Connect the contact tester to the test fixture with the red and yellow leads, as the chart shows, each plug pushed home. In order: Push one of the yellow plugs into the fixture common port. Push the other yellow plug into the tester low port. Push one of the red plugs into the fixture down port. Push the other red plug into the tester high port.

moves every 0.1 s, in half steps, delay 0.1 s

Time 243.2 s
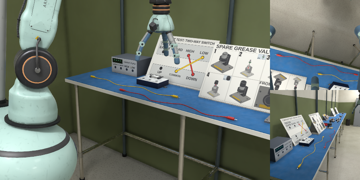C518 R520554513500600500437500578142t500418647i571541647m429541647e444461482

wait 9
R499500503t500501500i499500500m501500500
R490502514497498497500t500512500i490494500m510494500
R481508529490496495500
R470532550479492495500t500510499i491495499m509495499
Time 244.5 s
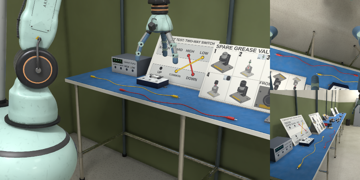C518 R518555516502600497436504577128t500428647i562536647m438536647e443461483

R460558569471490492500t500507499i491495499m509495499
R455574575467488487500t500506500i490495500m510495500
R455578573470486483500t500506500i490494500m510494500
R456576570476486481500t500506500i489494500m511494500
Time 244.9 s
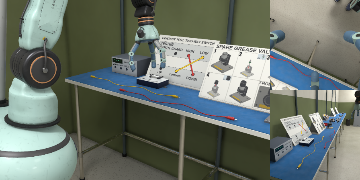C518 R509569531512596475431527568106t500436647i552530647m448530647e448465493

R455576568478484483500t500507500i490494500m510494500
R458570565484484485500t500508500i490494500m510494500
R462562559489484489500t500508500i490494495m510494495
R471542543495488493500t500509500i490494492m510494492
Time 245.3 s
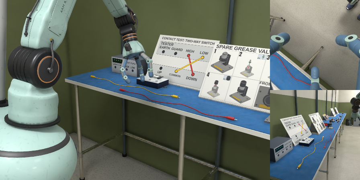C518 R500586546528589464428544553076t500447646i537521644m463521644e451472509

R481522529499492498500t500509500i488493487m512493487
R490508514501496502500t500511496i489494490m511494490
Rt500512492i490494494m510494494
Rt500512489i492495498m508495498
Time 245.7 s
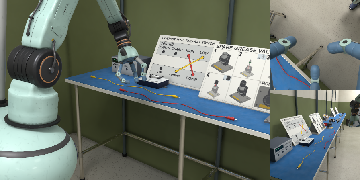C518 R498587549528589464427544552046t500461641i524514633m476514633e451474512

Rt500513490i495497500m505497500
Rt500510494
Rt500507497 B505503497
Rt500505499 B515508491
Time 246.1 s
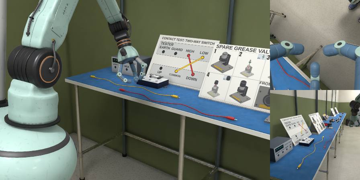C518 R498587548528589465427544552033t500473633i520512633m480512633e451474513

Rt500500501i499499499m501499499 B527515484
Rt500497501i494496496m506496496 B537520477
R502504506t500502500i500500499m500500499 B545524472
Rt500504499i501501501m499501501 B551527469
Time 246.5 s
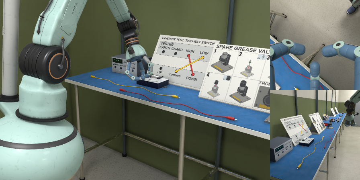C518 R510587560526589463430544557028t500473633i517510631m483510631e461474527

B554529467
B556530465
B554529467
B550527469
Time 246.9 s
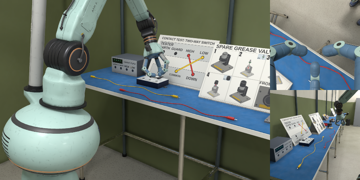C518 R532587578521589460437544564029t500477633i519511633m481511633e477474548

B543523473
B534518478
B524513485
B513507492
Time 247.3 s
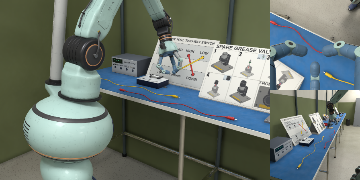C518 R544588585519589459441544568029t500477633i519511633m481511633e489474561

hold
hold
hold
hold
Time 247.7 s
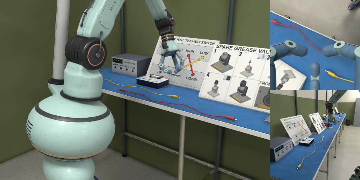C518 R544587585519589459441544568029t500477633i520511633m481511633e490474561

hold
hold
hold
R497510516500496500500
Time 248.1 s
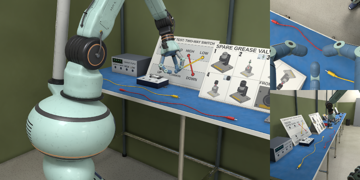C518 R544587586519589459441544568029t500477633i520511633m481511633e490474561

R497522537500494500500
R494532562499490498500
R491538583499486496500
R488542592497484493500
